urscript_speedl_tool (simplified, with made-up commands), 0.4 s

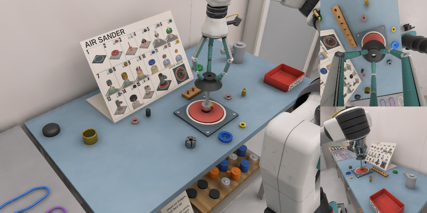R 159 528 839, -1 100 0, -8 0 -100, 42, tips 0 -27 199, 24 14 199, -24 14 199. Base. Camera 705, -1 62 79, 100 1 0

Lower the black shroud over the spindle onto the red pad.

speedl(in_tool([0.000, 0.000, 0.024, 0.00, 0.00, 0.00]), a=5)
rq_move(215)
set_thumb([0.000, 0.000, 0.000])
set_index([0.000, 0.000, 0.000])
set_middle([0.000, 0.000, 0.000])
set_base([0.000, 0.000, 0.000])
